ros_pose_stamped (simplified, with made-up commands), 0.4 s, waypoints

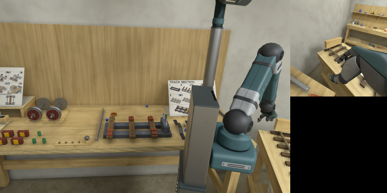R 364 472 166, -16 50 -85, 95 33 1, 29, tips 15 17 124, 16 77 125, 6 43 74. Base. Camera -208 -846 781, -15 92 -37, 98 17 4
pose: {position: {x: 0.3642, y: 0.4724, z: 0.1662}, orientation: {x: -0.557, y: -0.784, z: -0.165, w: 0.221}}
gripper: {position: 0.0286}
thumb: {thumb_x: 0.0153, thumb_y: 0.0167, thumb_z: 0.1242}
index: {index_x: 0.0155, index_y: 0.0771, index_z: 0.1249}
middle: {middle_x: 0.0065, middle_y: 0.0434, middle_z: 0.0738}
base: {forward: 0.0000, left: 0.0000, turn_left: 0.000}

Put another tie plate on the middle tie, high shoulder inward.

pose: {position: {x: 0.2918, y: 0.4591, z: 0.0512}, orientation: {x: -0.508, y: -0.824, z: -0.132, w: 0.212}}
gripper: {position: 0.0289}
thumb: {thumb_x: 0.0156, thumb_y: 0.0170, thumb_z: 0.1242}
index: {index_x: 0.0155, index_y: 0.0773, index_z: 0.1249}
middle: {middle_x: 0.0057, middle_y: 0.0435, middle_z: 0.0738}
